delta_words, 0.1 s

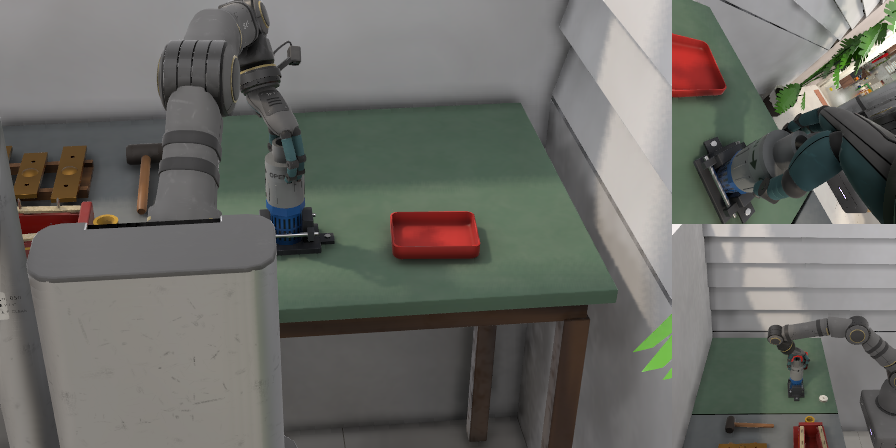R -80 800 1428, 0 100 0, 44 0 -90, 53, tips 13 4 105, 20 70 105, 5 70 105. Base. Camera 935, 0 53 85, 100 1 0

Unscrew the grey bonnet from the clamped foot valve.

R up 1 ccw 18 close 3t500503500i500497500m500497500 B500500500
